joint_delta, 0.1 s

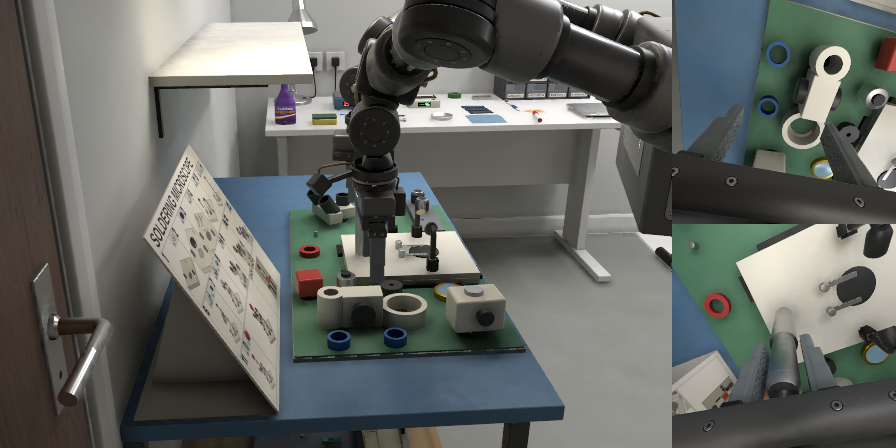R joints 114 -6 -129 75 -55 33 -107, 582 -25 932, 0 0 -100, -98 -19 0, 34. L joints 117 29 -126 110 -61 15 8, 505 234 922, 0 -1 -100, 34 -94 0, 81. Torso joints 679. Camera 304 1162 1360, 25 -89 -37, -96 -27 -1

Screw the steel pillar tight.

R501500500499500501499480
